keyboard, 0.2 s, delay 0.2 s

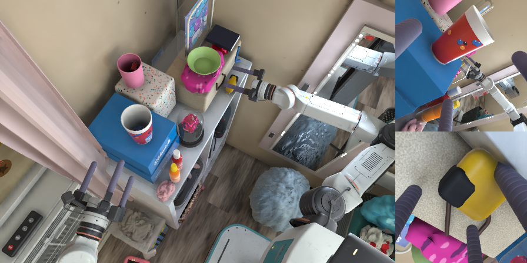R 180 1037 682, -88 21 44, 19 98 -10, 91. L -202 799 221, 24 11 97, 42 -91 0, 116. Camera 1094, 3 92 39, 100 -4 0

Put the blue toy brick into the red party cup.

R> d14 r4 s7
